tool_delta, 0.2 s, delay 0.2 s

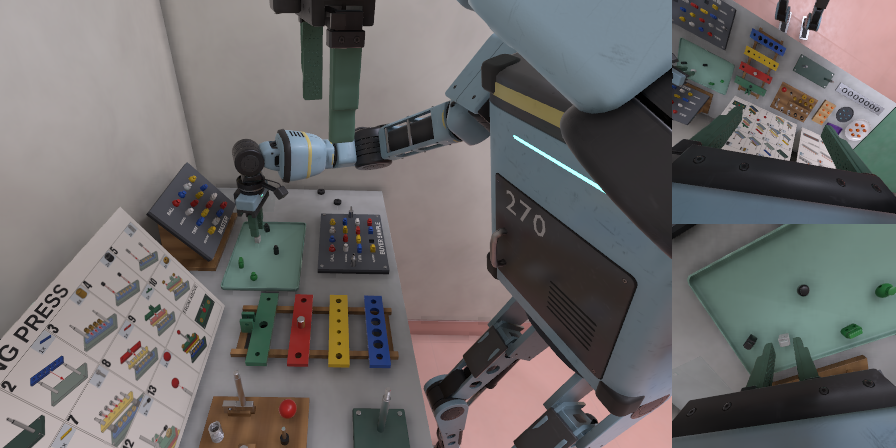R -199 583 788, 0 100 0, -16 0 -99, 26. L -8 109 348, 0 100 0, 25 0 -97, 110. Base. Camera 632, 1 58 81, 100 -2 0

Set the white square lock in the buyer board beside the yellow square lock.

R497500501500500500500 L501500500 B500500500
